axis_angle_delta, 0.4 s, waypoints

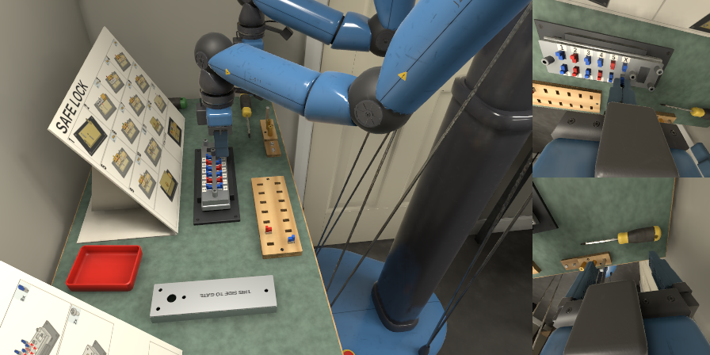R 329 -326 114, 0 0 -100, 0 -100 0, 94. L 422 -92 70, 0 0 -100, 0 -100 0, 5. Base. Camera 419 570 575, -11 -74 -67, -99 13 2

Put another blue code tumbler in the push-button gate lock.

right position: 0.0 0.0 0.0
left position: 0.0 0.0 -1.1; gripper: 0.0
base: 0.0 0.0 0.0
